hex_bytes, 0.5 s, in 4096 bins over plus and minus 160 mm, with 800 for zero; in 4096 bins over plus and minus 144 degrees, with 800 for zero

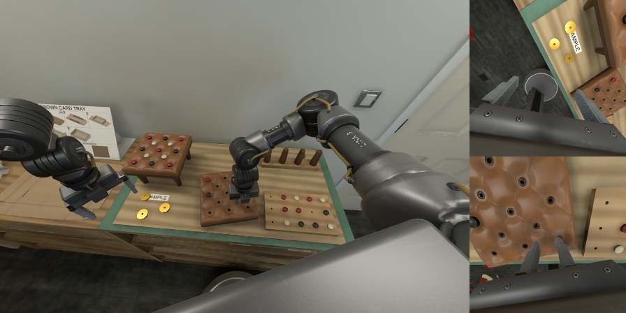R 33 644 312, 0 100 0, 99 0 12, 32. L -367 462 223, 0 100 0, 71 0 70, 110. Base. Head -16 49. Camera 746, 0 75 66, 100 0 0

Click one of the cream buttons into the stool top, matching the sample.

591CFA88D800800800B58800800800800800800000800800800800800
